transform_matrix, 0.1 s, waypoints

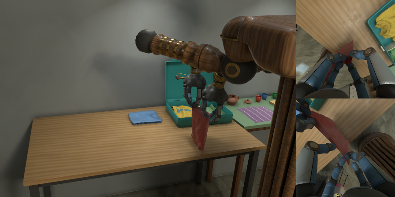R 433 136 247, 21 5 -98, -98 1 -21, 78, tips 0 -55 179, 9 -1 178, 0 43 179, -10 -1 178. L 628 136 235, -11 4 -99, 99 0 -11, 39, tips 0 30 179, 10 0 178, 1 -29 180, -9 0 178. Base. Camera -783 853 872, 89 -28 -37, -29 -96 3
right matrix: 0.001 -0.978 0.208 0.433 -0.999 0.009 0.045 0.136 -0.046 -0.208 -0.977 0.247; gripper: 0.078; thumb: 0.000 -0.055 0.179; index: 0.009 -0.001 0.178; middle: 0.000 0.043 0.179; ring: -0.010 -0.001 0.178
left matrix: 0.005 0.994 -0.105 0.628 0.999 -0.001 0.041 0.136 0.041 -0.105 -0.994 0.235; gripper: 0.039; thumb: 0.000 0.030 0.179; index: 0.010 0.000 0.178; middle: 0.001 -0.029 0.180; ring: -0.009 0.000 0.178
base: 0.000 0.000 0.000

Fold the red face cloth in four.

right matrix: 0.008 -0.979 0.203 0.432 -0.995 0.012 0.099 0.095 -0.100 -0.203 -0.974 0.238; gripper: 0.079; index: 0.003 0.000 0.174; ring: -0.003 0.000 0.174
left matrix: 0.005 0.994 -0.105 0.627 0.995 0.005 0.098 0.095 0.098 -0.105 -0.990 0.226; index: 0.003 0.000 0.174; middle: 0.000 -0.027 0.179; ring: -0.005 0.000 0.176
base: 0.000 0.000 0.001
